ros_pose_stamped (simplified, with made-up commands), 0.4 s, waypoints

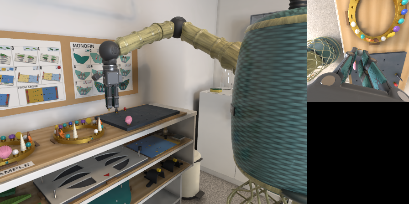R 686 -150 966, 0 0 -100, 61 -79 0, 16. Base. Camera 332 661 1162, 19 -96 -21, -98 -20 0
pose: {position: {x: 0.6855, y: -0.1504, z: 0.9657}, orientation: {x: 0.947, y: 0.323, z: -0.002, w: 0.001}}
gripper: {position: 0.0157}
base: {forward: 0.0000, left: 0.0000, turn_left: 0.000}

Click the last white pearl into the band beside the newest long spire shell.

pose: {position: {x: 0.7422, y: -0.0286, z: 0.9420}, orientation: {x: 0.941, y: 0.340, z: 0.002, w: 0.000}}
gripper: {position: 0.0004}
base: {forward: 0.0000, left: 0.0002, turn_left: 0.000}
